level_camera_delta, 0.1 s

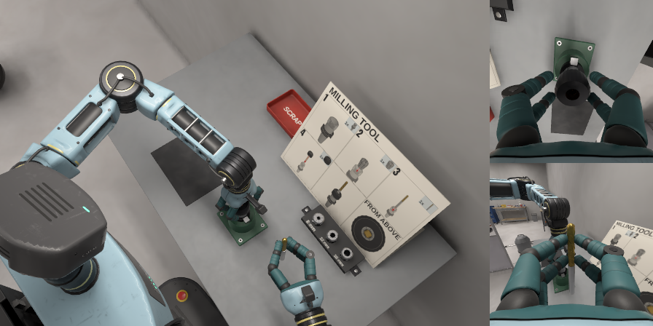R 52 883 245, -29 0 96, 96 0 29, 7, tips 19 -12 131, 19 11 131, -19 11 131, -19 -11 131. L -49 1062 412, 0 100 0, -74 0 -68, 50, tips 19 33 131, 19 -33 131, -19 -33 131, -19 33 131. Base. Camera 1189, -3 89 45, 100 4 0

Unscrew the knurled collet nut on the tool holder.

R500500500500500500493t500508497i500488495m500487495r500512495 L500499500499571500499t500501500i500500500m500500500r500500500 B500500500
